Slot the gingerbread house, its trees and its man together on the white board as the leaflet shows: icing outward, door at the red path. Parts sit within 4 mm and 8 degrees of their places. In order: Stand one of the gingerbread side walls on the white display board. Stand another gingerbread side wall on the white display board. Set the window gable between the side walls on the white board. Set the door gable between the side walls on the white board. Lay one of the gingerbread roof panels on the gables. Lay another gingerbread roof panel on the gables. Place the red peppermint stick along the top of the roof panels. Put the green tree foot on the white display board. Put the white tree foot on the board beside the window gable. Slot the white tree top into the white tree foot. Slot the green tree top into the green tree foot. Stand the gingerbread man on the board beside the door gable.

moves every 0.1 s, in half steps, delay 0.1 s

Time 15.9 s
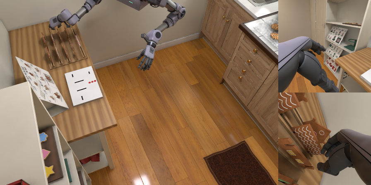C555 R322823648476580555408500460024t515527624i522566626m505566625r489540566l473538560e408781693 L499797523438572469482525595096t515512623i526395624m505394625r484394622l460398603e573768626

R500536500
R500516500498498500500
hold
R500500502
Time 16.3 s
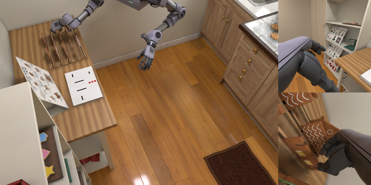C555 R322831648476581554409500459024t515527624i522566626m505566625r489540566l473538560e411784691 L499797522438572469482525595096t515512623i526395624m505394625r484394622l460398603e573768626

hold
R500502500
R500510500
R500522498t500502500i500497500m500498500
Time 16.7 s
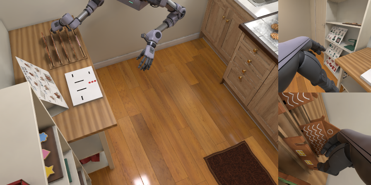C555 R322831648476581554409500459024t515527624i522566626m505566625r489540566l473538560e412784691 L499797523438572469482525595096t515512623i526395624m505394625r484394622l460398603e573768626

R500532498t500503499i500497499
R500536498t501513497i499493498m500494498r500500498l500500498
R500532500502500502500t500502500i500497500m500498500r500499500l500500499
R500524500t500503500i500498500m500498500r500499500
